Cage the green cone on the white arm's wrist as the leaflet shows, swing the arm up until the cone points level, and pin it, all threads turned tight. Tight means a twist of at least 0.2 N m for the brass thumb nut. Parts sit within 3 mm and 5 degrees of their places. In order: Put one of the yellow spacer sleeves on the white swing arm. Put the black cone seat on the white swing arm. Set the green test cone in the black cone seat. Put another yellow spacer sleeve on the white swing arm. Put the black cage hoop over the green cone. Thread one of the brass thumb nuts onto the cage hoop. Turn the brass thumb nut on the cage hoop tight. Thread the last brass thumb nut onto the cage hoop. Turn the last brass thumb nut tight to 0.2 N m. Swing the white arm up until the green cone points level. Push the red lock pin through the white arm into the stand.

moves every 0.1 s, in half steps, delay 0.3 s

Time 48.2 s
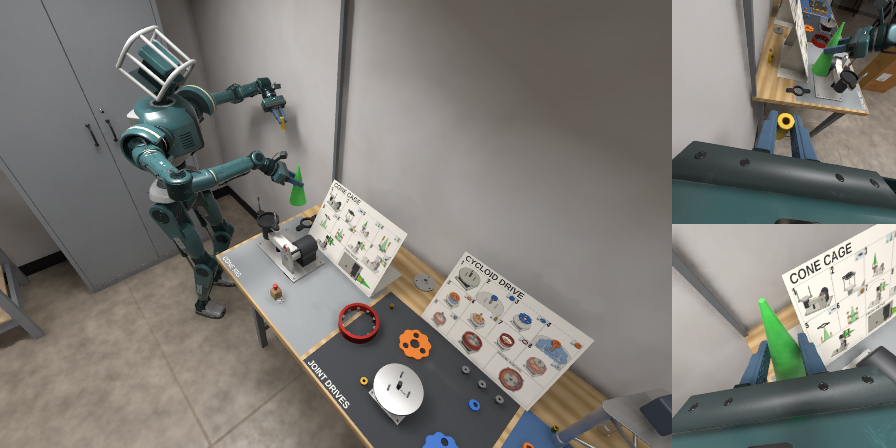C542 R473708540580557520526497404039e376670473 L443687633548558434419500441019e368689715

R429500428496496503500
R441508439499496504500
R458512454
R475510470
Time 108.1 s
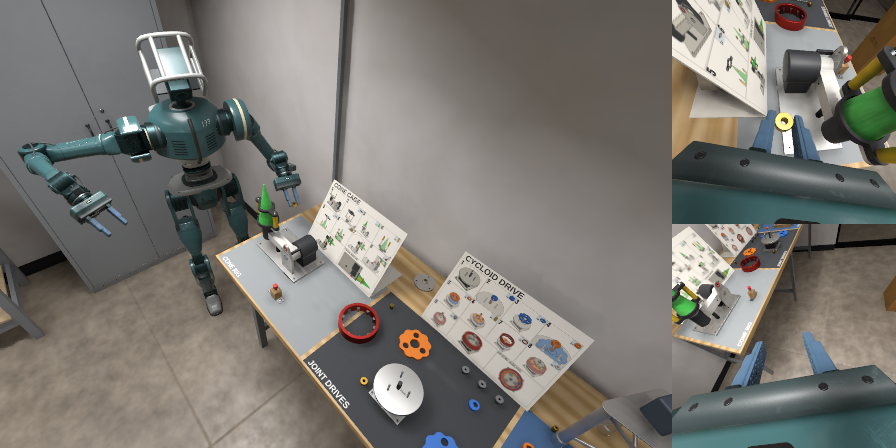C542 R328699450575557467460500409053e231676518 L465733531534564431411500455023e432741628

B500490514
B501487518
B501485522
B501483525
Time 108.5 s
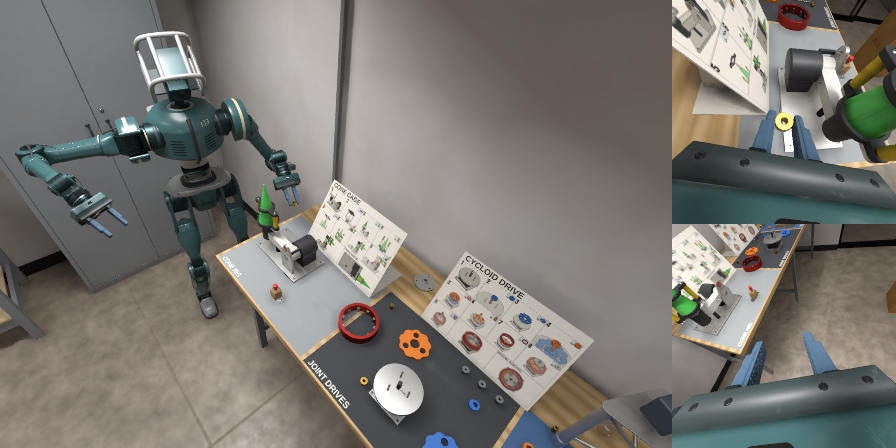C542 R329699449575557468461500408053e231676515 L465733533536564432411500453023e430741629

B501481528
B501479532
B501476535
B501474538
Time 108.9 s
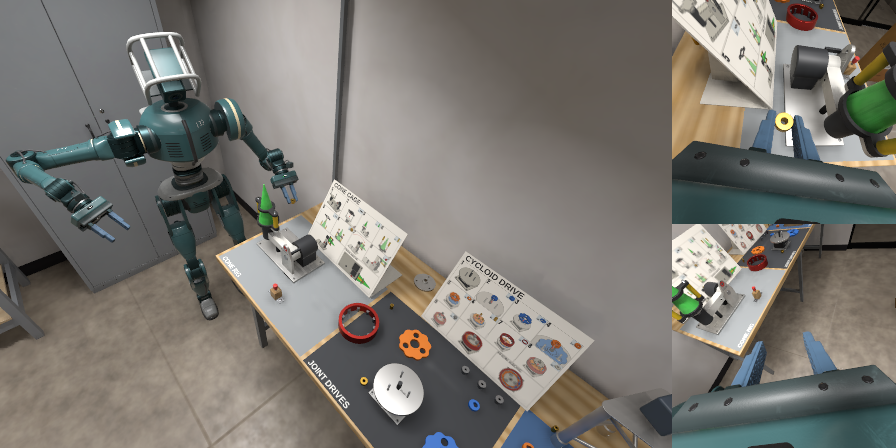C542 R334699444578557474468500405053e231676504 L463733538541564435415500447023e422741631

B502473540
B502471542
B502469545
B502468548
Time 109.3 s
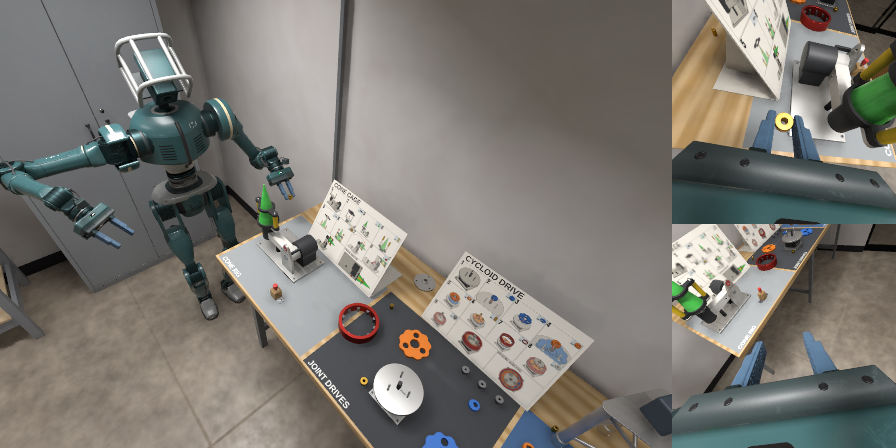C542 R341699438580557483479500402053e232676487 L459733545548564440422500438023e408741633

B503466550
B503465551
B503464552
B503463554
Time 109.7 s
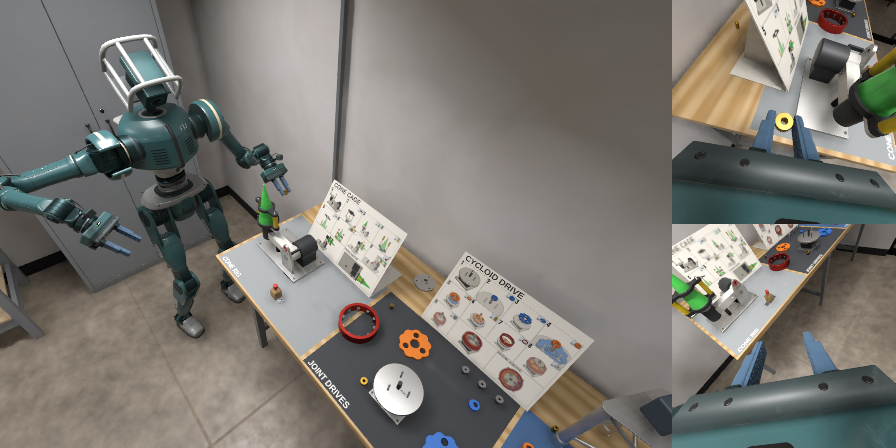C542 R350699431582557493491500400053e236676464 L454733552555564446430500429023e391741633

B503462556
B503462557
B503461558
B503460558
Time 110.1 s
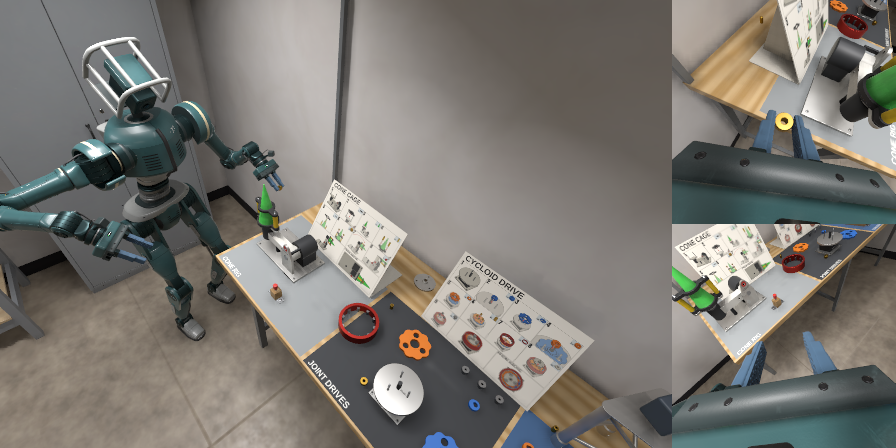C542 R365699424582557508510500400053e246676438 L445733561564564457444500417023e371741631

B503460558
B503460558
B503461558
B503461558
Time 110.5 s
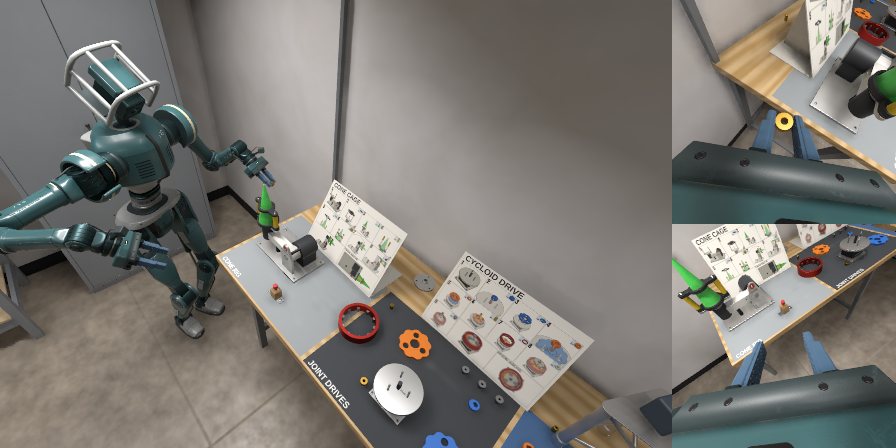C542 R380699420579557522527500404053e260676413 L435733569570564469459500409023e350741624

B503462556
B503462555
B503463555
B503464553
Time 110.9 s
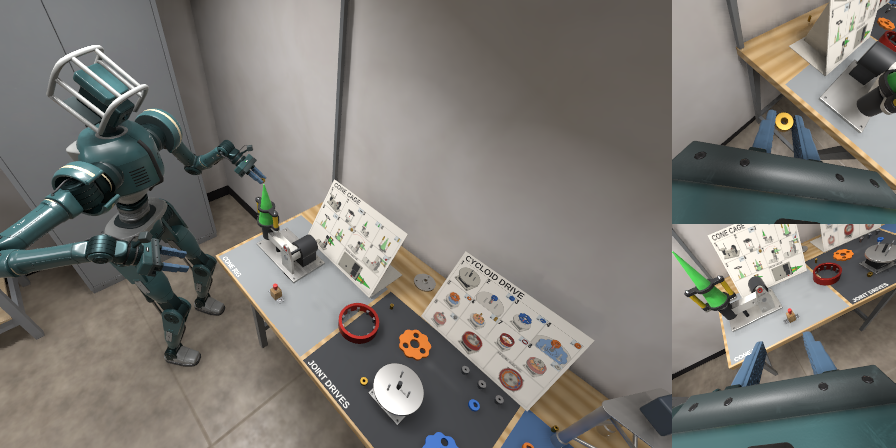C542 R394699418574557534542500409053e279676390 L424733574574564480474500403023e330741614

B502465552
B502466550
B502467548
B502469546
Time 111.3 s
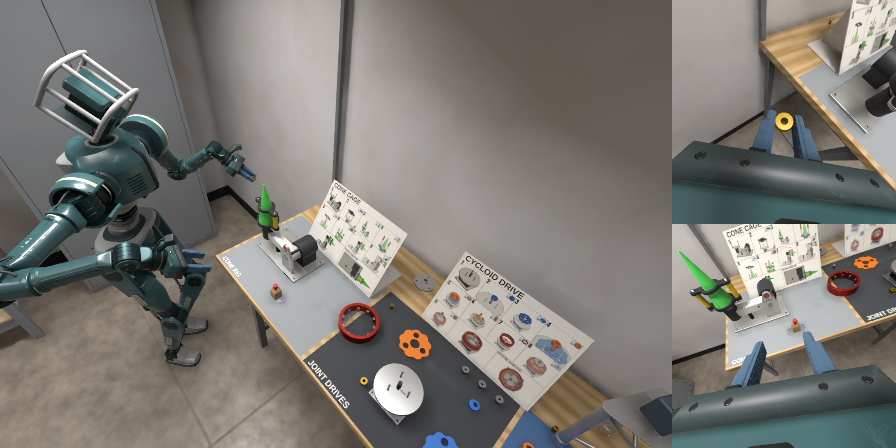C542 R411699419567557547558500419053e301676372 L412733578577564494493500400023e313741601

B502471543
B502472540
B502475537
B502477535
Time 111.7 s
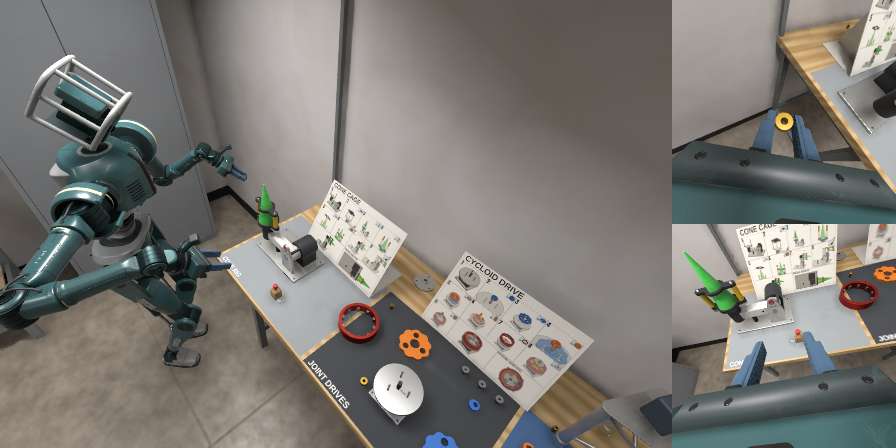C542 R424699422559557557569500428053e322676359 L401733579577564506507500400023e300741587

B501478532
B501480528
B501483525
B501486522
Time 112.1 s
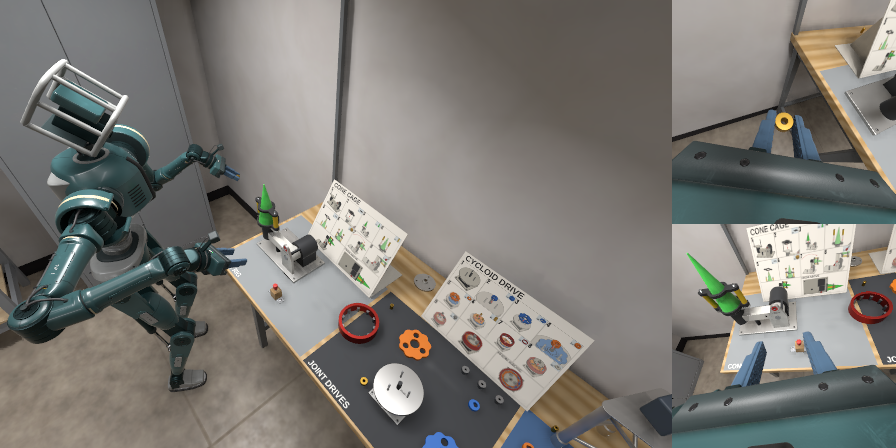C542 R434699426552557563577500436053e340676351 L393733579576564514519500402023e291741575

B500488519
B500490515
B500492511
B500494507
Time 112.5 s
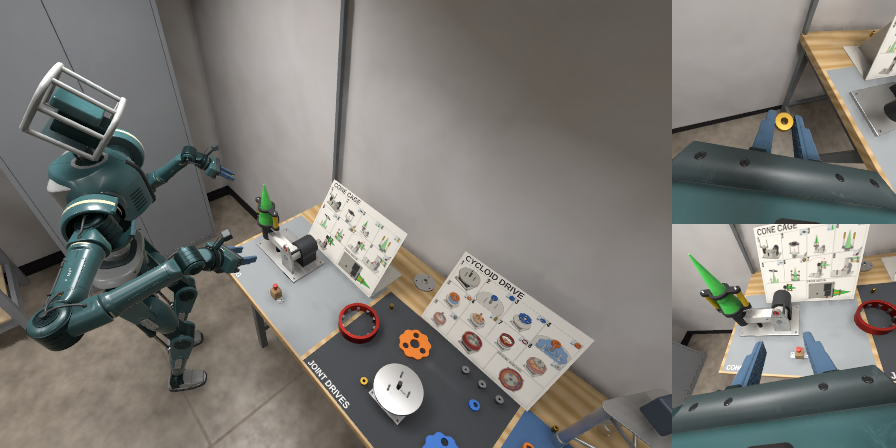C542 R440699429548557567581500442053e353676347 L388733579574564520526500403023e287741567

B500497504
hold
B500497502
B500492504
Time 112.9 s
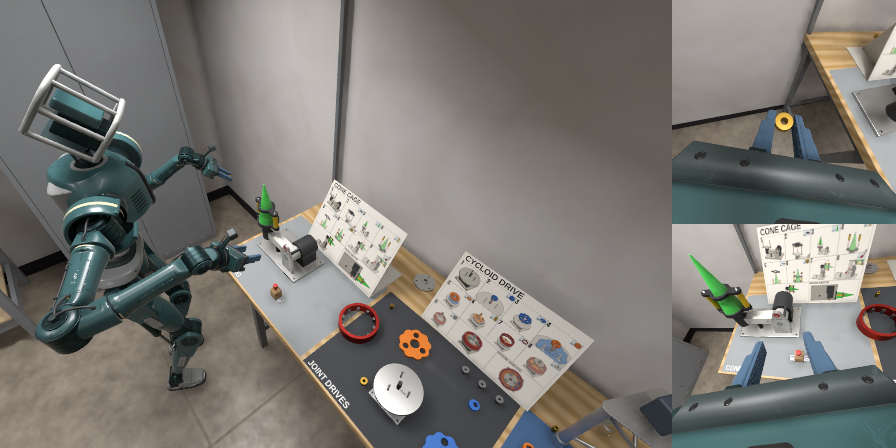C542 R442699430546557568583500444053e358676345 L386733578574564522529500404023e284741563

B500488507
B501485509
B501482511
B501478513
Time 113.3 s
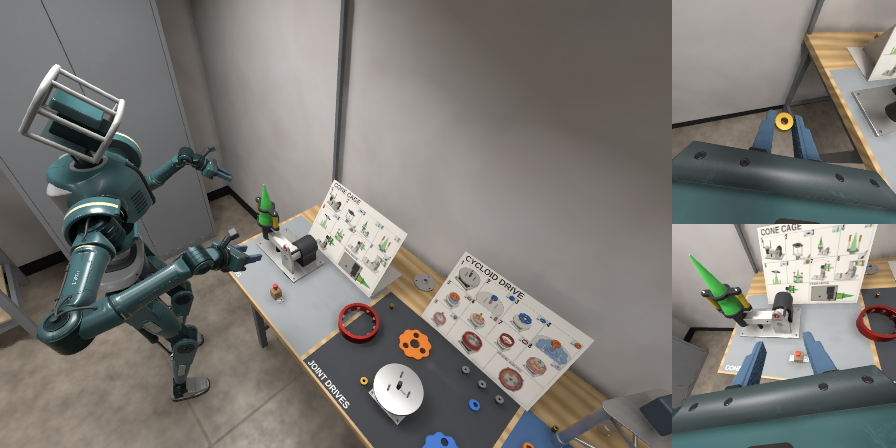C542 R443699430545557568584499445053e360676344 L385733578574564523529500404023e284741561

B501475515
B501473516
B501470517
B501468519
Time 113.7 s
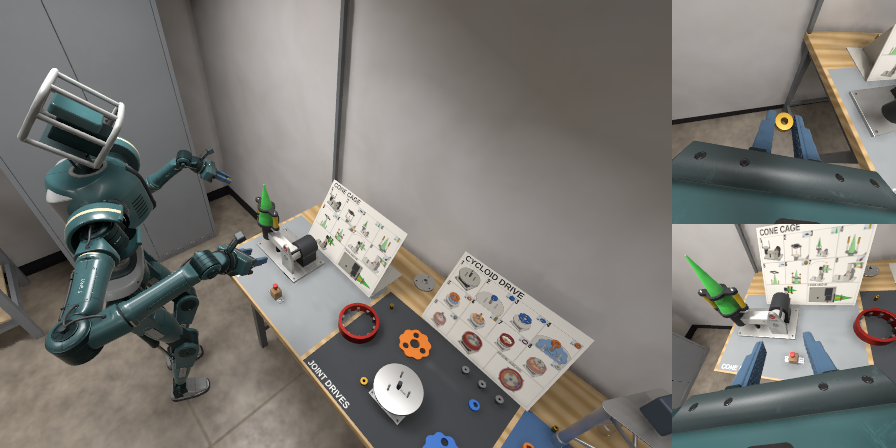C542 R448699426543557570586499448053e367676339 L385733572573564525533500406023e284741553

B501466520
B502465521
B502464521
B502463522
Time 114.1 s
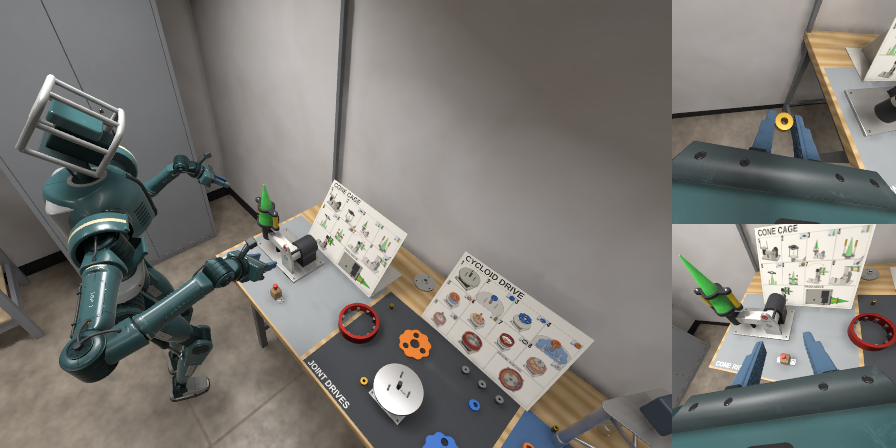C542 R456699422539557572588500453053e380676330 L385733564571564530538500408023e285741540

B501461523
B501461523
B502463522
B502463522
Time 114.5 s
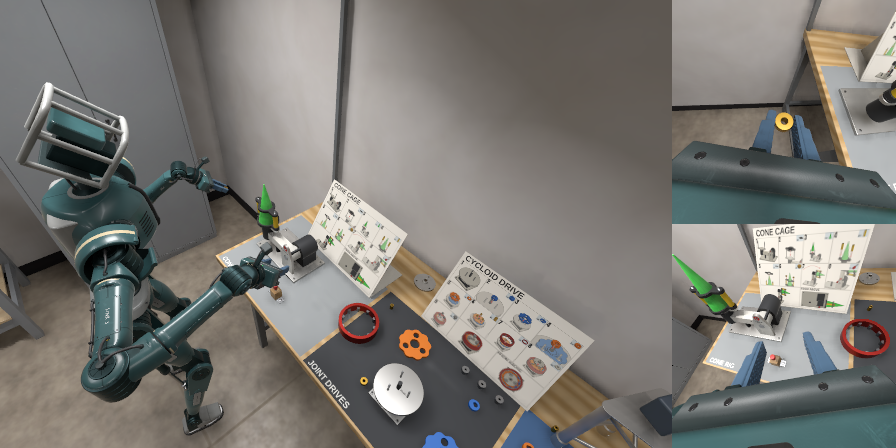C542 R464699418534557574591500458053e395676321 L385733556569564534544500410023e288741524

B502464521
B501465521
B501467520
B501469518
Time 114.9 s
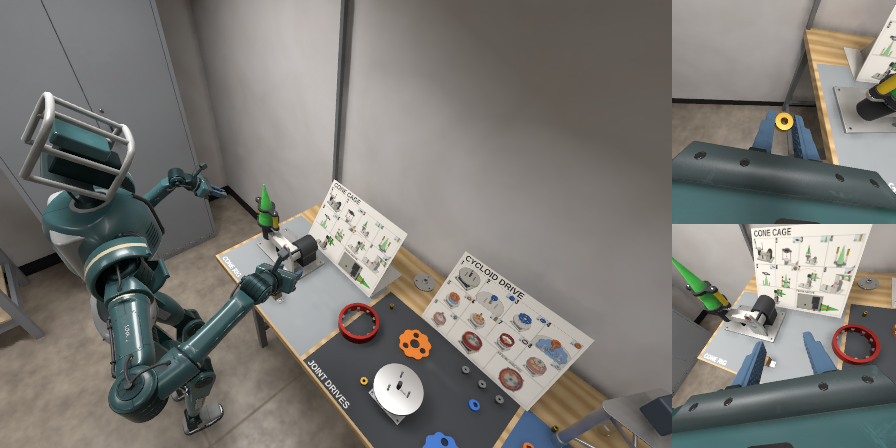C542 R476699413528557577594500466053e412676312 L386733544566564539550500414023e291741507

B501471517
B501474515
B501477514
B501480512
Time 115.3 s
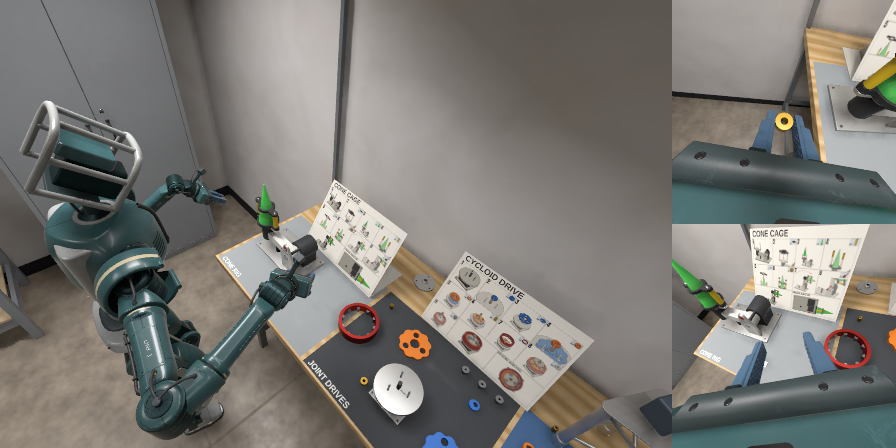C542 R485699410524557578596500471053e428676305 L388733536564564543555500417023e295741492

B501484510
B500487507
B500490506
B500494504
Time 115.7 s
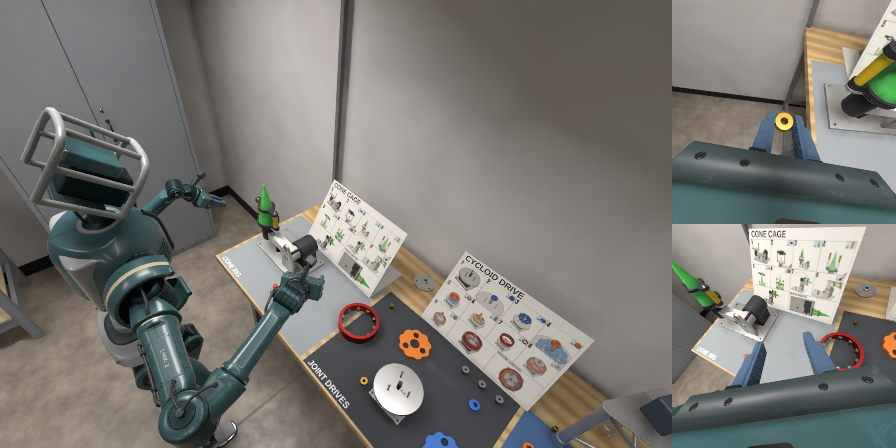C542 R491699408521557579597500475053e439676301 L389733530562564545559500419023e298741482

hold
hold
hold
hold
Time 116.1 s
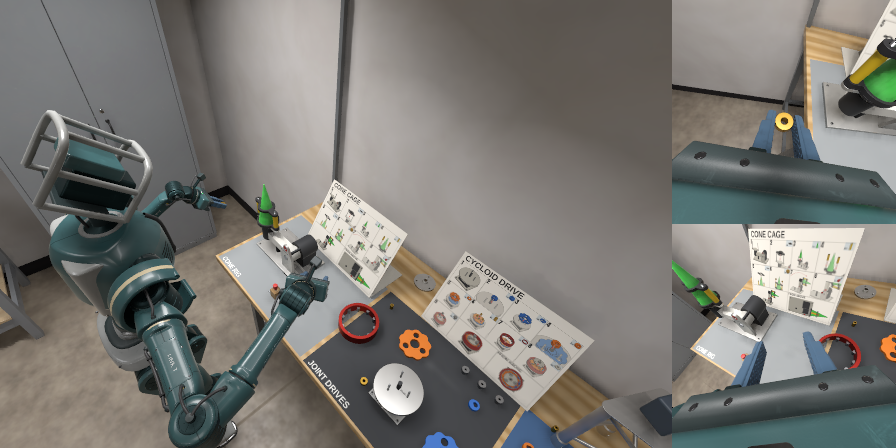C542 R494699407519557580597500477053e444676300 L390733528561564546560500420023e300741478

hold
L507508488500508500500
L515518476500518500500
L521524466500526500500
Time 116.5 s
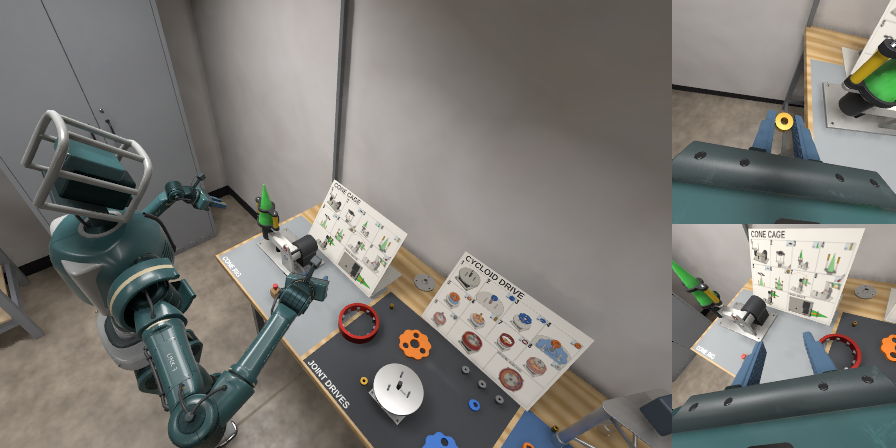C542 R493699408519557580597500477053e444676300 L389733528562564546560500420023e300741478

L526530457499532502500
L528534451499534502500
L528534451500536500500
L528534451500536500500
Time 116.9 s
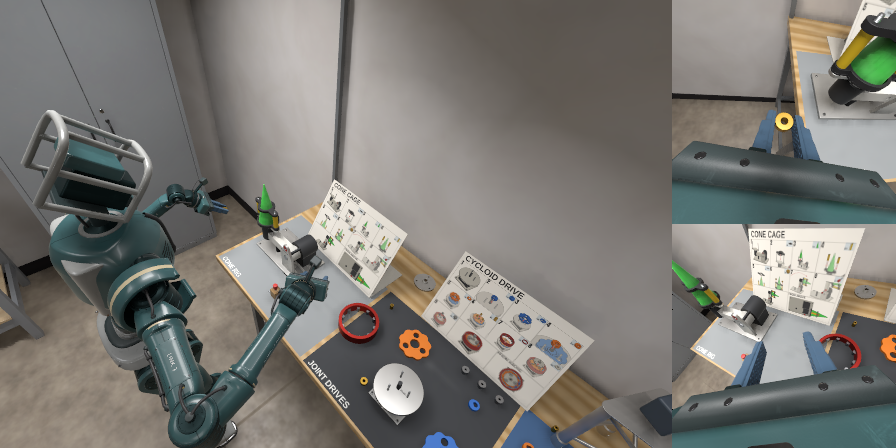C542 R493699408519557580597500477053e444676300 L393737522568564536547500412023e297741477

L528534451499536502500
L527534449499536502500
L527534449500536500500
L526532451500536500500
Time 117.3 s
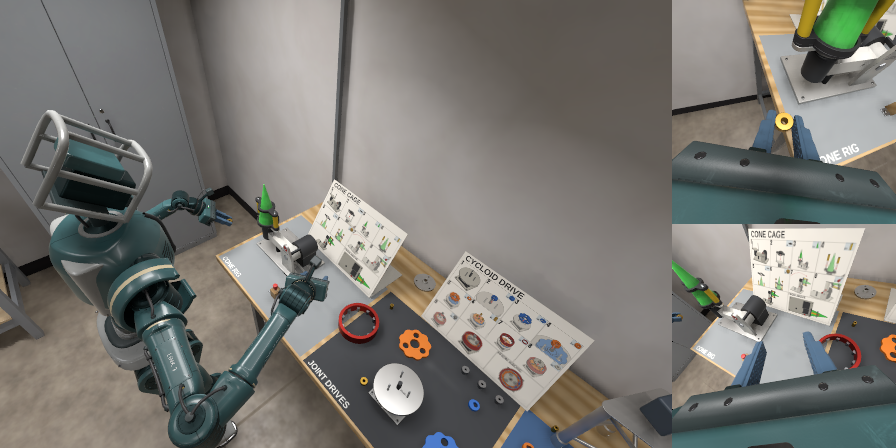C542 R493699408519557580597500477053e444676300 L400745511574565517522500402023e294739478

L526532451500536500500
L526534451499536502500
L526536451499534502500
L526542451502532501500
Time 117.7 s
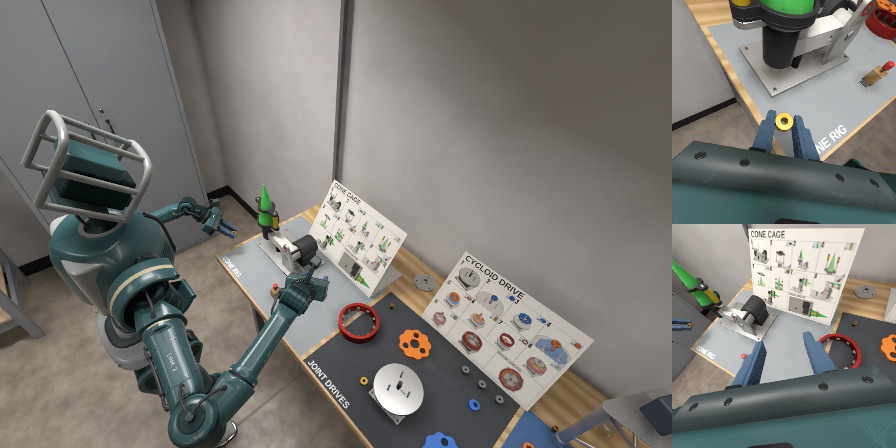C542 R493699408519557580597500477053e444676300 L406752500576565496495500400023e295737481

L526550454500526500500
L522550464500516500500
L516542474500508500500
L507524488
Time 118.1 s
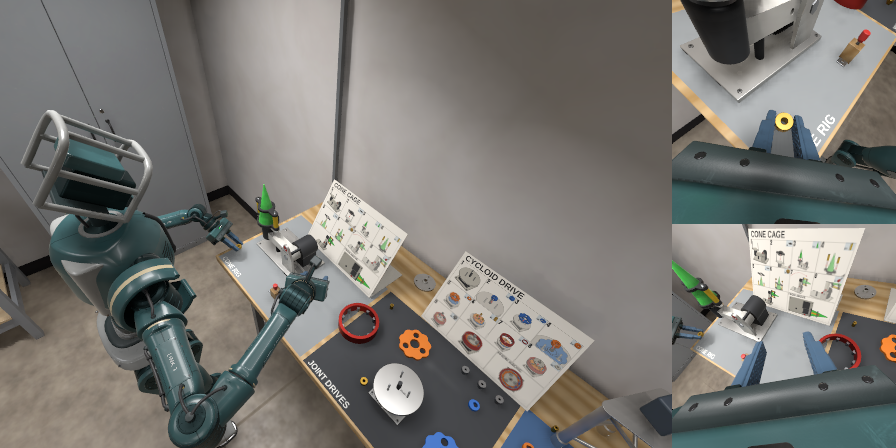C542 R493699408520557580597500476053e444676300 L412761489572566478470501405023e299738485

hold
hold
hold
L499502502
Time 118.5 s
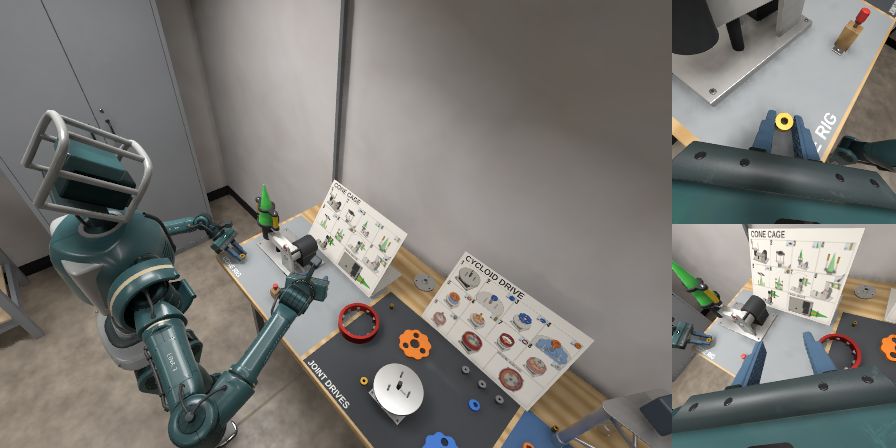C542 R493699408519557580597500477053e444676300 L415768484570566474464500407023e303740483

L499506502
L500508503
L500508500
L500508500e502504491
L499510502
L499508502
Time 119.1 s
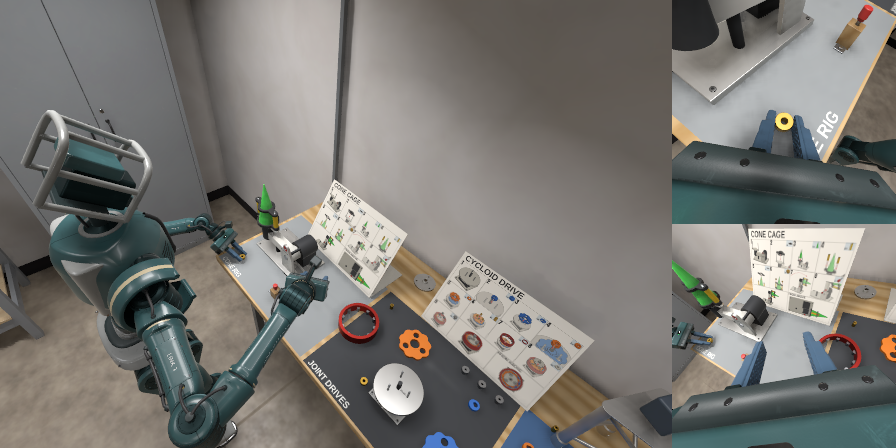C542 R493699408519557580597500477053e444676300 L414769485570566474465500406023e303740483

L500500500
hold
L500500500
hold
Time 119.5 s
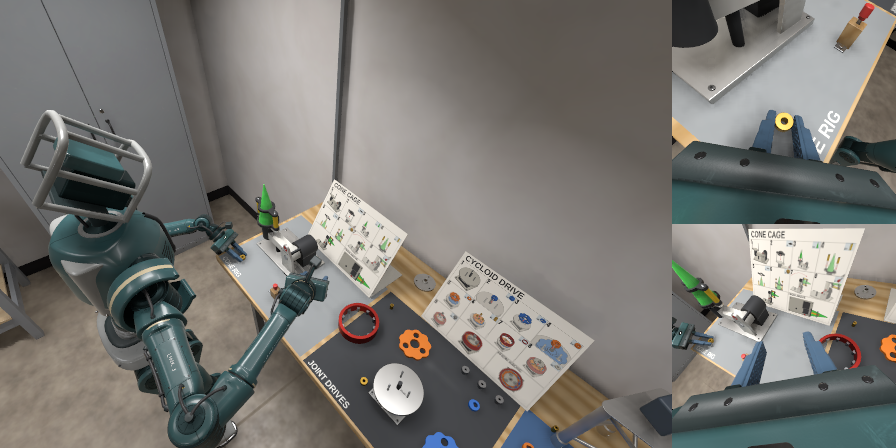C542 R493699407520557580597500477053e444676300 L414770485571565473465500406023e303740481

hold
hold
L499500502500500500517
hold
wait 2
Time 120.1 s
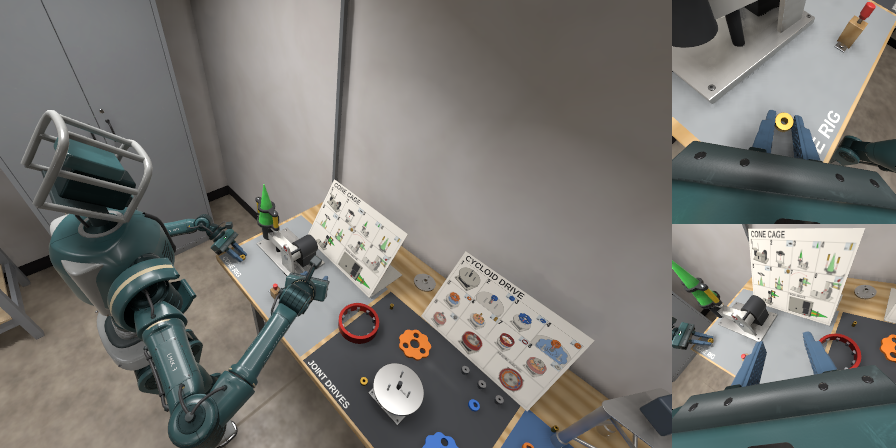C542 R493699408519557580597500477053e444676300 L414770485570566474465500406023e303741482

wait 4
L501500498
hold
hold
hold
L500496500504500508500
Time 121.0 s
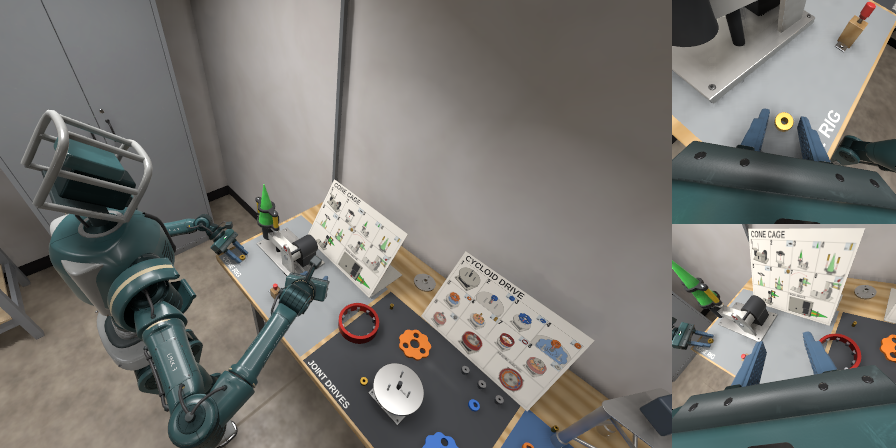C542 R493699408519557580597500477053e444676300 L414770485570566474465500406040e303740482

L500492500506498518500
L503488500508498525500
L501486498508498531500
L499486502511498533500
L499488502511498533500
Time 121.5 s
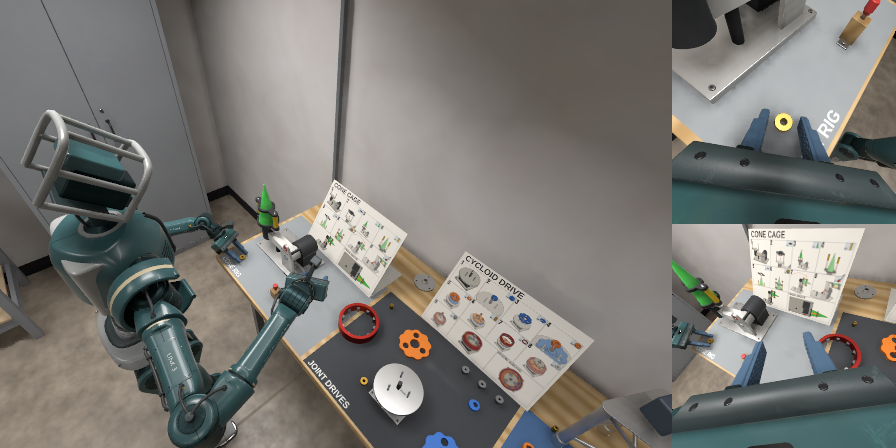C542 R493699408519557580597500477053e444676300 L414769485566571476465500406040e305740483

L499490502511498533500
L499490502511496533500
L497488500512496536500
L498488499512498536500e569482524
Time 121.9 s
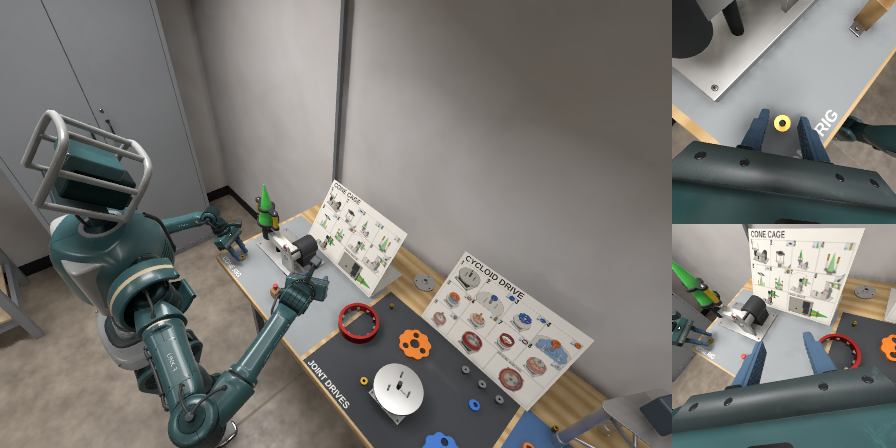C542 R493699408520557580597500476053e444676300 L414767485547586483467499406040e316740489

L499490502511498533500e564472530
L497490503510498532500e558468530
L497490500509498526500e549468528
L498492499507498519500e538470524
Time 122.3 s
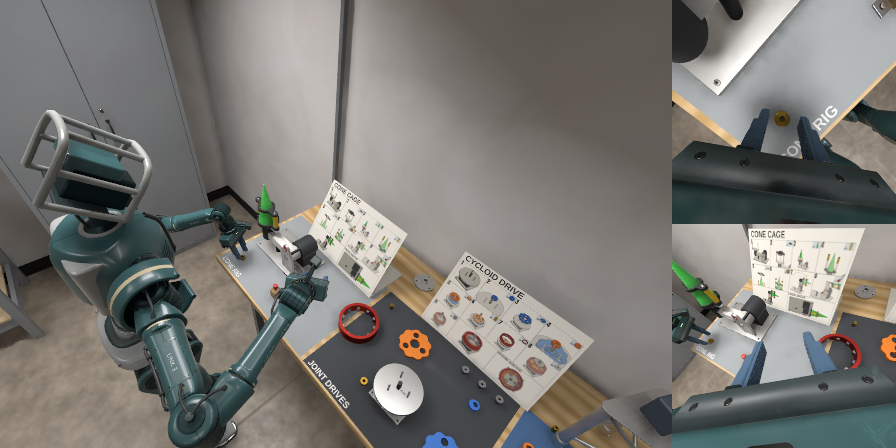C542 R493699408520557580597500476053e444676300 L414764485524597492469499405040e331737493

L499496502504498514500e524478518
L499498502501500508500
L500500500500500503500e507488511
L500500500e503486513
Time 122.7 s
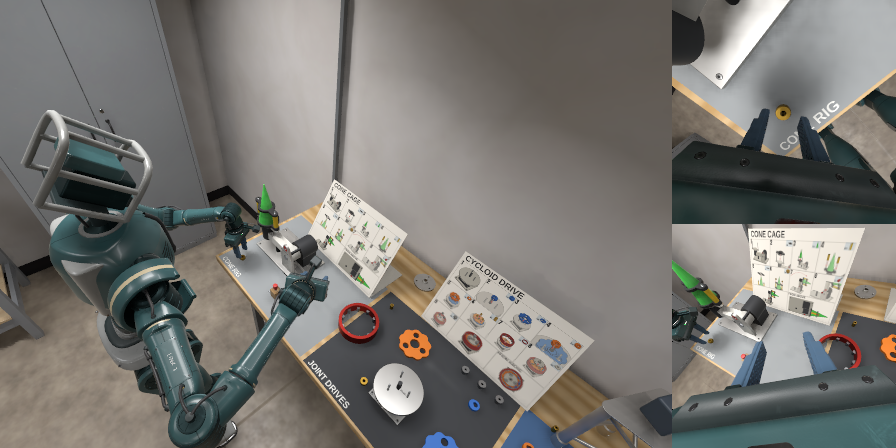C542 R493699408519557580597500477053e444676300 L414763485504600499471500404040e341730500

Le501492508
L500500500500500500500
hold
hold
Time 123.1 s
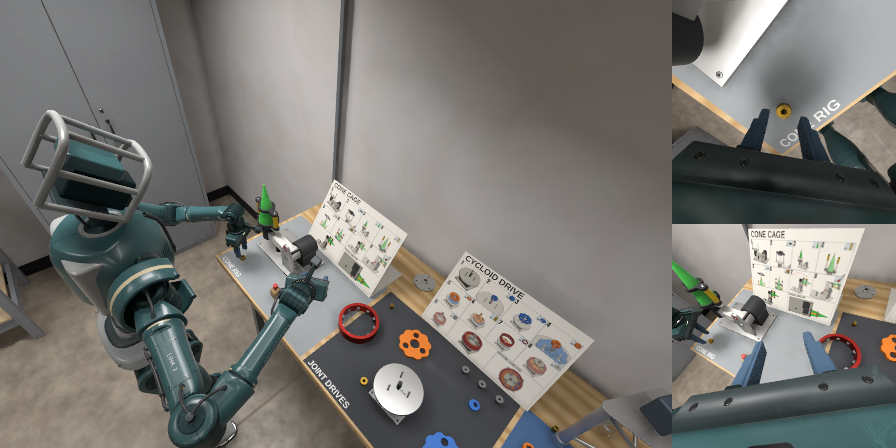C542 R493699408519557580597500477053e444676300 L413762485500600500471500404040e343727502

hold
L497520500e495494506
L496540499500500500497e488490511
L494546500e490490512
R500500500 L497540500500500500500e495490512
